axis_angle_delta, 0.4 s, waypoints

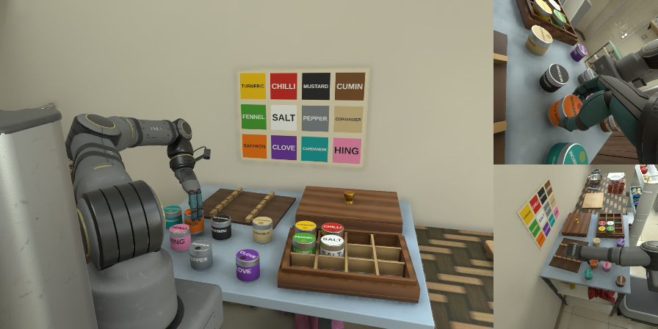R 471 88 59, -1 0 -100, -81 -59 1, 43, tips 13 10 104, 18 66 105, 3 66 105. Base. Camera -365 -323 478, 91 29 -30, 29 -95 -3

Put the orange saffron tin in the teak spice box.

position: -2.0 -3.8 6.0; rotation: 0.40 -0.58 0.71 0.6; gripper: 2.9; thumb: 0.1 1.4 -0.2; index: 0.0 -1.0 -0.1; middle: 0.0 -0.5 -0.1
base: 0.0 0.0 0.0
